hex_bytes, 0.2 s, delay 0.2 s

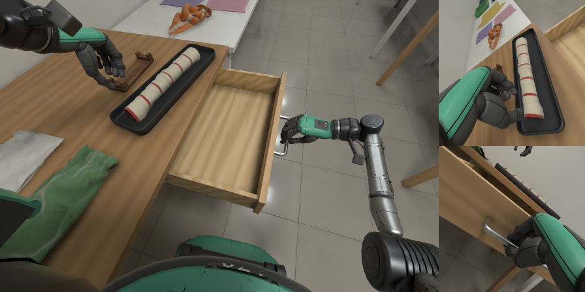R 210 500 342, -53 84 15, -80 -55 23, 0, tips 16 43 122, 22 52 125, 6 49 123, -12 52 121, -28 58 110. L -251 251 355, 2 100 7, -20 8 -98, 26, tips 15 -26 124, 21 -68 125, 4 -67 125, -13 -68 122, -28 -70 109. Base. Head 11 49. Camera 1261, -2 84 54, 100 3 0

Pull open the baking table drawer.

8047D17E1800800800FFF800800800800800800800800800800800800800800800800800800800800800BA4800800800800800800800800800800800800800800800800800800800800
